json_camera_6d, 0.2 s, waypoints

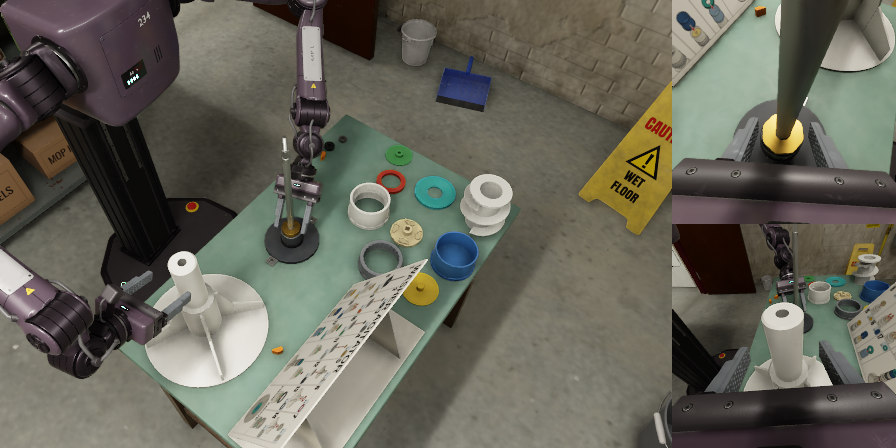R -323 122 1055, 42 -40 81, 88 40 -26, 81. L -113 4 1401, -22 96 18, -96 -25 15, 58. Base. Camera 1915, 2 -58 -82
{"right": {"position": [-0.323, 0.122, 1.055], "rotation": [0.224, -0.823, -0.522, 0.877, 0.404, -0.260], "gripper": 0.081}, "left": {"position": [-0.113, 0.004, 1.401], "rotation": [-0.185, 0.144, -0.972, -0.958, -0.246, 0.146], "gripper": 0.058}, "base": [0.000, 0.000, 0.000]}

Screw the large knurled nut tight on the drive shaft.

{"right": {"position": [-0.323, 0.121, 1.055], "rotation": [0.225, -0.824, -0.521, 0.877, 0.404, -0.260], "gripper": 0.081}, "left": {"position": [-0.114, 0.004, 1.401], "rotation": [0.034, 0.163, -0.986, -0.999, 0.007, -0.033], "gripper": 0.042}, "base": [0.000, 0.000, 0.000]}
